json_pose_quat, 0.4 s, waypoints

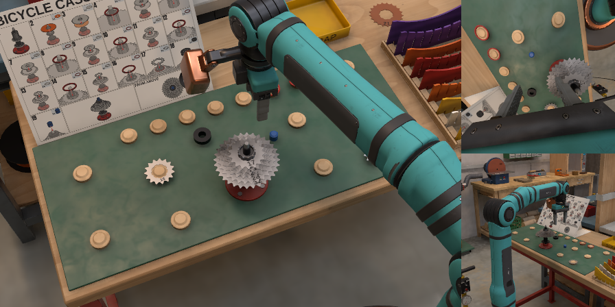R 569 201 169, 0 1 -100, -100 -1 0, 67. Camera -157 408 1143, 53 -11 -84, -24 -97 -2
{"arm": {"position": [0.569, 0.201, 0.169], "rotation": [0.002, -0.712, 0.702, 0.003], "gripper": 0.067}}

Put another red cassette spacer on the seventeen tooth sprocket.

{"arm": {"position": [0.680, 0.142, 0.146], "rotation": [0.000, -0.815, 0.579, -0.003], "gripper": 0.059}}
